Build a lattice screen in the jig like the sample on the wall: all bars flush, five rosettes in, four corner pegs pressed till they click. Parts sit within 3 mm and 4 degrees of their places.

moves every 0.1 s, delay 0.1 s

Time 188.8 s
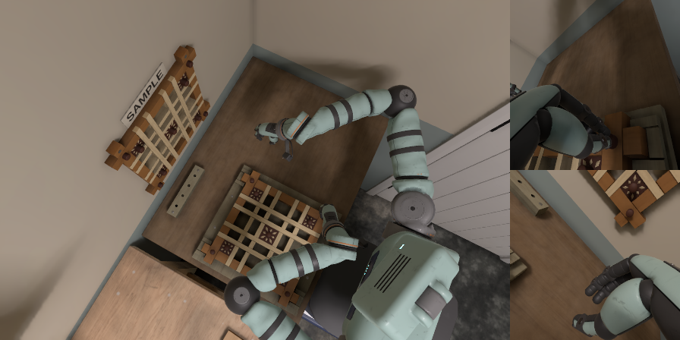C573 R514744349500600501413500549024t513521605i518558605m504558606e607699359 L561757287499600503510503401000t512467605i517459605m503459604e495711232

hold
L501504499
L501499498
L496491497500498500500
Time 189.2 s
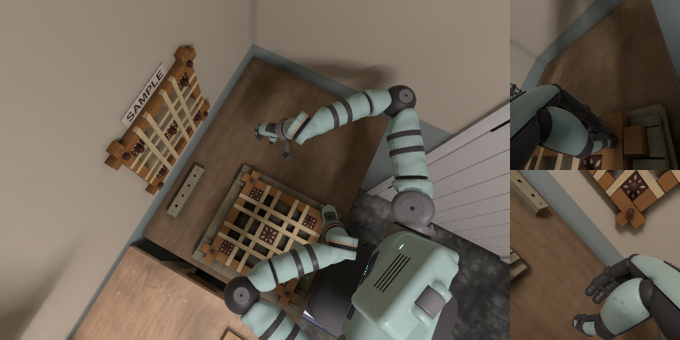C573 R514744349500600501413500549024t513521605i518558605m504558606e607699359 L561757287499600503510503401000t513467605i518458605m504458605e495711232

L489484494500496500500i500502500
L476484487500494500500t500503500i500496501m499494501
L464488483500490500500t500513501i501484502m499484502
L456493480500488500500t500519500i501477501m500482500e477497463
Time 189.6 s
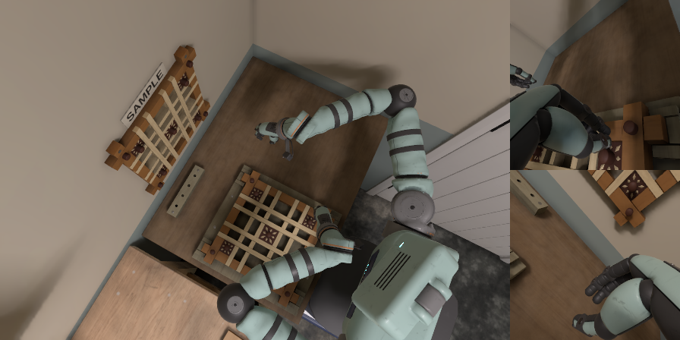C573 R514744350500600501413500549024t513521605i518558605m504558606e607699359 L555752285499600503515503401000t513467604i518457606m504458605e492707227

L451495479499487500500t500517500i500481500m500482500e478500458
L450495479499486500500i499489498m500488499
L451495479499486500500m500493500
L451495478499486500500
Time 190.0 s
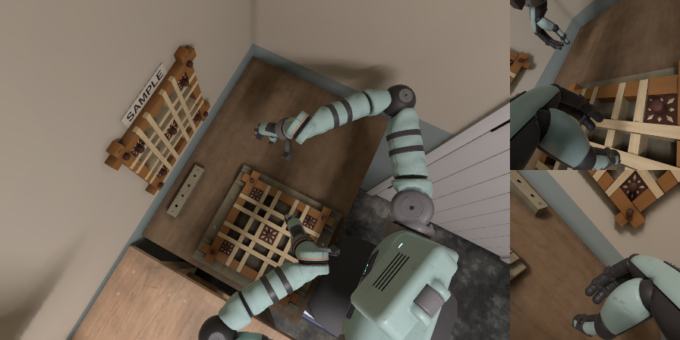C573 R514744350500600501413500549024t513521605i518558605m504558606e607699359 L534750276499600502534502406036t513485605i518436606m503437605e482705210

L450495478499486501500
L450495478499487501500
L450495479499487500500
L451496479500486500500
